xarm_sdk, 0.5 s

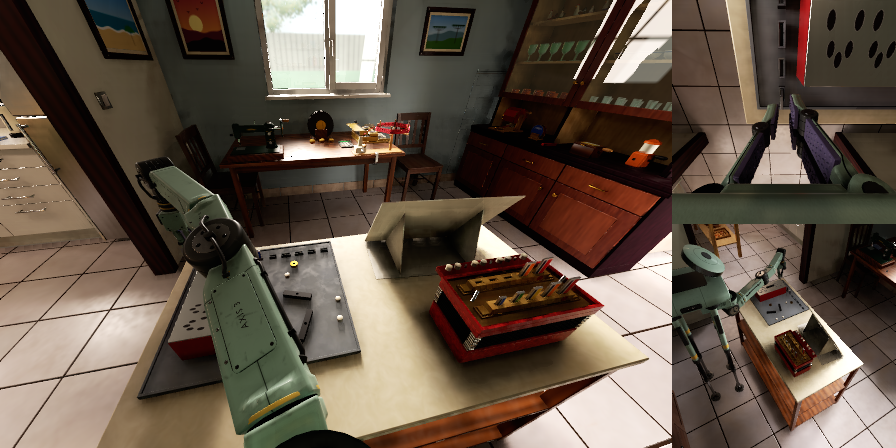R 832 364 104, -1 0 -100, -100 -7 1, 14. Base. Camera 243 -11 571, 81 -11 -58, -13 -99 0
arm.set_servo_cartesian([832.3, 364.4, 103.7, 179.5, -0.2, -86.3])
arm.set_gripper_position(98)
base.move(0.0, 0.0, 0.0)

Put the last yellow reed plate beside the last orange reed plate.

arm.set_servo_cartesian([834.9, 365.1, 99.1, 180.0, 0.0, -86.2])
base.move(0.0, -0.1, 0.0)
